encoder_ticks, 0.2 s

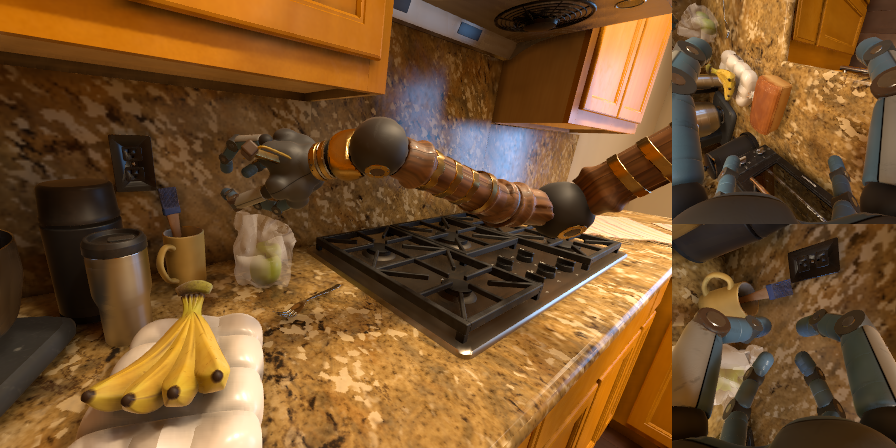R joints -85 -43 108 99 -16 -62 119, 605 -909 235, 43 -86 -29, -72 -51 47, 47, tips 0 -34 178, 33 0 178, 0 33 178, -33 0 178. L joints -57 101 113 87 111 97 109, 684 -178 255, -15 -68 -72, -79 52 -33, 195, tips 0 110 179, 110 0 179, 0 -110 179, -110 0 179. Torso joints 498. Camera 780 -347 333, -56 -78 -29, -82 57 5
1078,1562,3273,3177,1870,1341,3397,47,0,-34,178,33,0,178,0,33,178,-33,0,178,1400,3197,3336,3036,3311,3150,3291,195,0,110,179,110,0,179,0,-110,179,-110,0,179,498

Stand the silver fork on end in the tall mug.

1090,1594,3329,3247,1961,1256,3431,38,0,-29,176,25,0,175,0,25,175,-25,0,175,1400,3196,3336,3035,3311,3149,3291,195,0,110,179,110,0,179,0,-110,179,-110,0,179,498
